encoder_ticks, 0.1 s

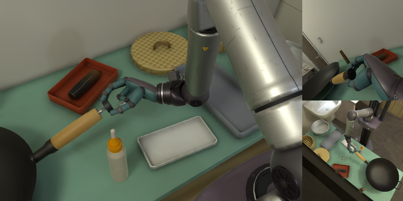R joints 7 62 -5 112 117 82 -102, 511 131 1037, 1 94 -33, 99 5 16, 32, tips 15 22 124, 24 68 125, 6 68 125, -10 43 56, -22 42 50. Torso joints 840. Base. Camera 13 307 1620, 57 -36 -74, -52 -85 1
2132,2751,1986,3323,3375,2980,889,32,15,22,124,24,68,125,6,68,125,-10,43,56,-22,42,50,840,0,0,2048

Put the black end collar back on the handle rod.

2129,2753,1989,3323,3379,2978,888,17,16,32,122,23,62,124,6,64,123,-10,43,56,-21,42,50,840,0,0,2048
